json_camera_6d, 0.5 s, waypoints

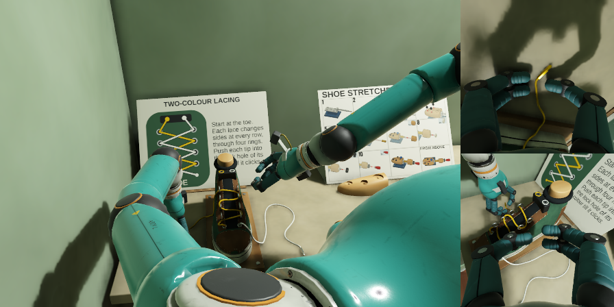R 66 60 911, -66 34 67, 44 -55 71, 13, tips 0 -15 129, 12 14 130, -12 14 131. L -147 216 978, 1 84 55, -48 -48 74, 21, tips 0 20 130, 12 -18 129, -12 -18 130. Base. Camera 613, -5 -90 -44
{"right": {"position": [0.066, 0.060, 0.911], "rotation": [-0.615, -0.759, -0.214, 0.438, -0.554, 0.708], "gripper": 0.013, "thumb": [0.000, -0.015, 0.129], "index": [0.012, 0.014, 0.130], "middle": [-0.012, 0.014, 0.131]}, "left": {"position": [-0.147, 0.216, 0.978], "rotation": [-0.880, 0.266, -0.394, -0.475, -0.480, 0.738], "gripper": 0.021, "thumb": [0.000, 0.020, 0.130], "index": [0.012, -0.018, 0.129], "middle": [-0.012, -0.018, 0.130]}, "base": [0.000, 0.000, 0.000]}

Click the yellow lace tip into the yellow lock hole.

{"right": {"position": [0.066, 0.059, 0.911], "rotation": [-0.615, -0.759, -0.214, 0.438, -0.554, 0.708], "gripper": 0.013, "thumb": [0.000, -0.015, 0.129], "index": [0.012, 0.014, 0.131], "middle": [-0.012, 0.014, 0.131]}, "left": {"position": [-0.147, 0.219, 0.979], "rotation": [-0.880, 0.267, -0.393, -0.475, -0.482, 0.737], "gripper": 0.007, "thumb": [0.000, 0.013, 0.130], "index": [0.012, -0.011, 0.131], "middle": [-0.012, -0.011, 0.131]}, "base": [0.000, 0.000, 0.000]}
